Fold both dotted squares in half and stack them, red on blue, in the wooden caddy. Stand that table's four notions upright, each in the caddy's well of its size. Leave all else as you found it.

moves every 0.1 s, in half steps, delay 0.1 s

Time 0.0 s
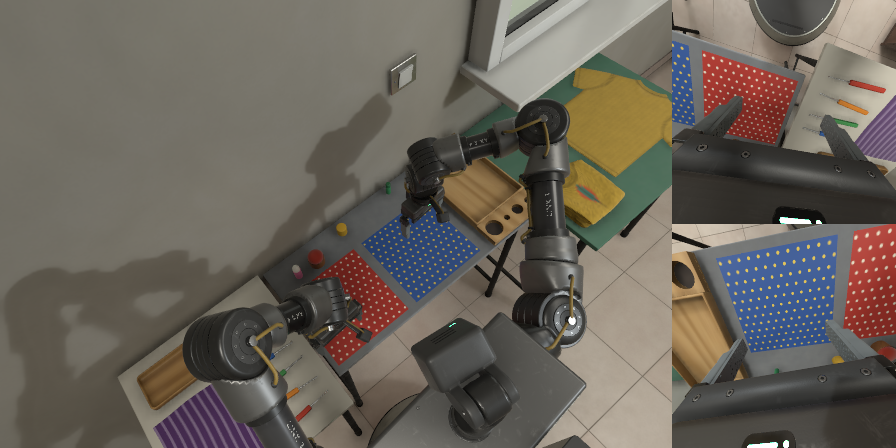C559 R526788416500600500426500433110e584700416 L471782337500600500426500433110e443669300

hold
B500500496
B500500486
B499500472
R504500500 B499500458
B499500447
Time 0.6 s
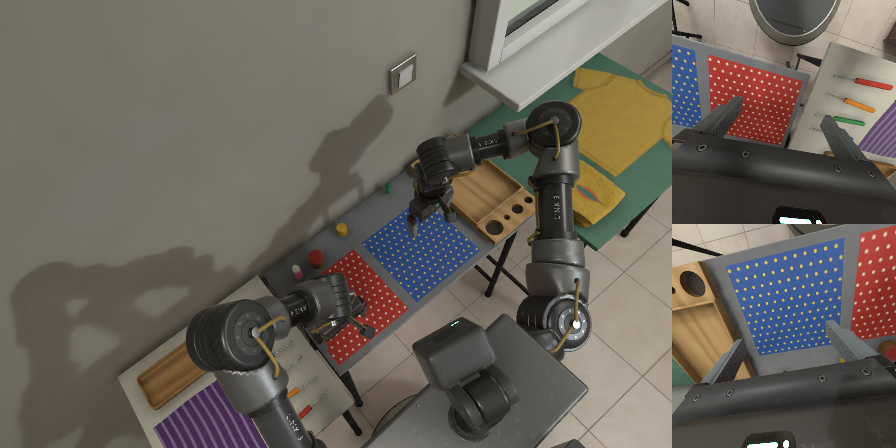C559 R533788416500600500422500437110e589700414 L474782341500600500422500437110e444669303

R504500500 L504498502 B499500437
R502500501 L502500501 B498500429
B498500425
B498500423
B499500424
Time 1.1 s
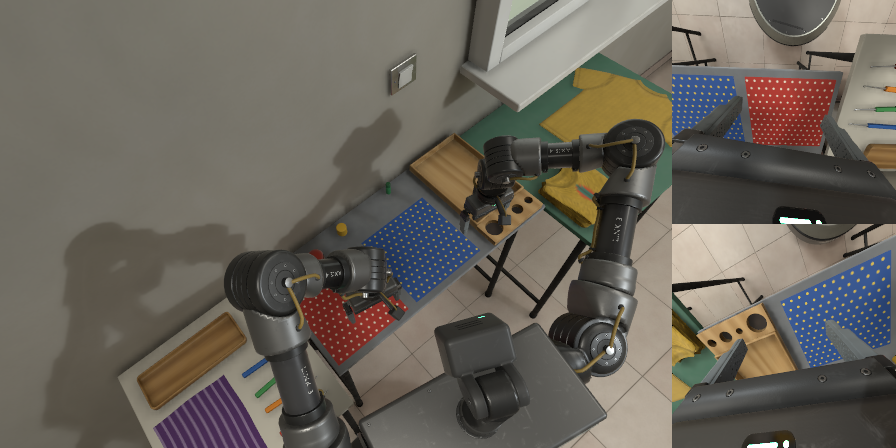C559 R570789413500600500409500458110e622700398 L494782354500600500409500458110e455669324

B499500426
B499500433
B498500441
B499500452
B499500465
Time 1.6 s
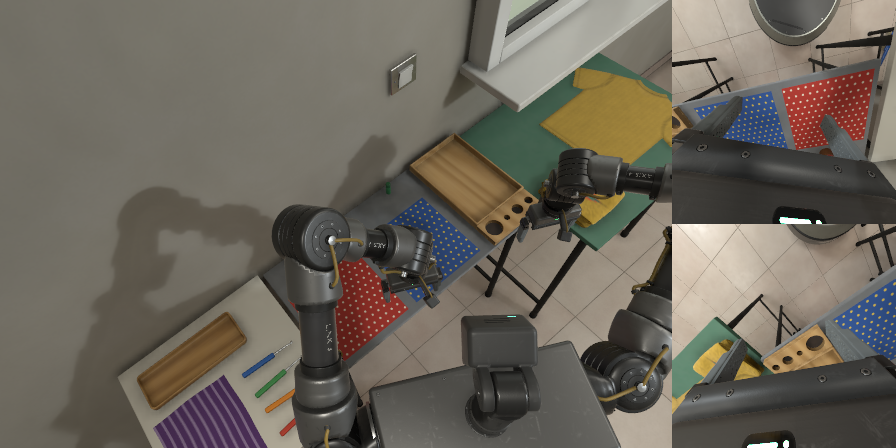C559 R605789401500600500402500481110e652700373 L517782362500600500402500481110e472669343

B500500479
R495500502 L496500500
hold
hold
hold
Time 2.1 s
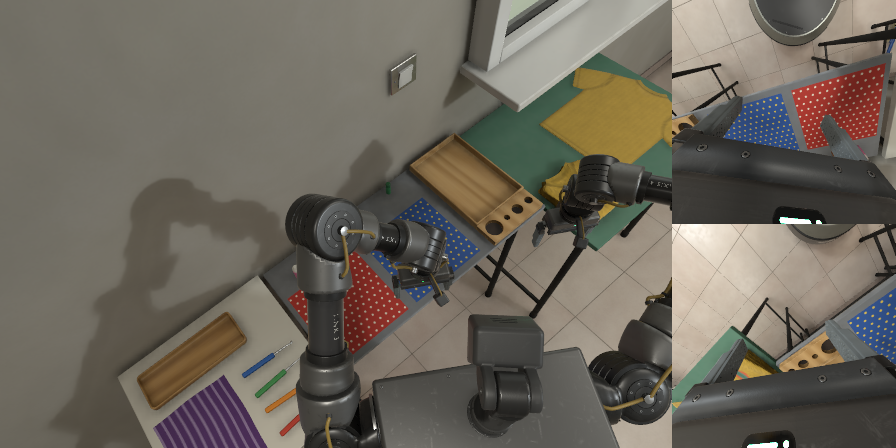C559 R611789397500600500401500486110e659700365 L521782363500600500401500486110e477668348

hold
R500500500
hold
hold
hold
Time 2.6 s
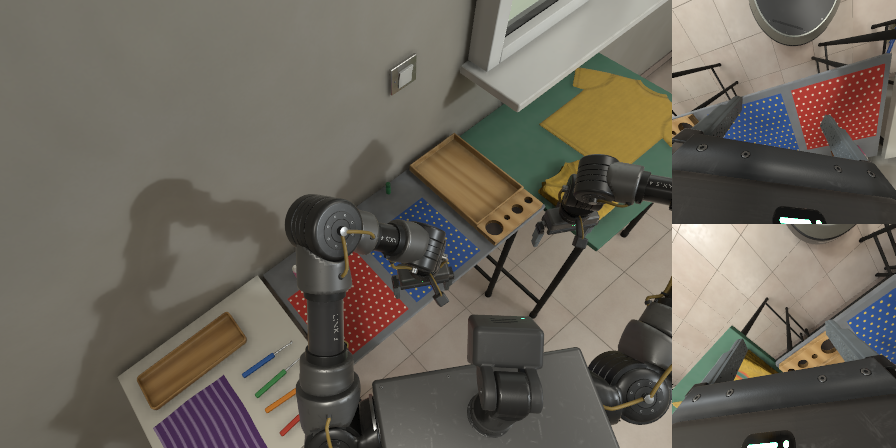C559 R611789397500600500401500486110e659700365 L521782363500600500401500486110e477668348

hold
R478506512502480501496 L495508513502480501496
R453512526506456501488 L488516528506456501488
R426518541508432502500 L481526542508432502500
R409520548509420505491 L477530554509418505482
R401522551508410506500e428504544 L476534557508410506500
